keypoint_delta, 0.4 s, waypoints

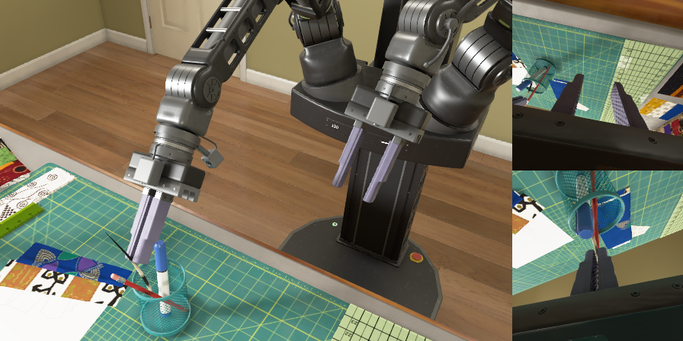R -170 530 473, -29 69 -66, 83 -17 -54, 5. L 153 475 560, -36 84 -40, 81 6 -59, 42. Camera 683, 0 62 78, 100 0 0

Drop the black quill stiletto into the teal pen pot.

R502516504479504513520496486 L500501502500497497500498497
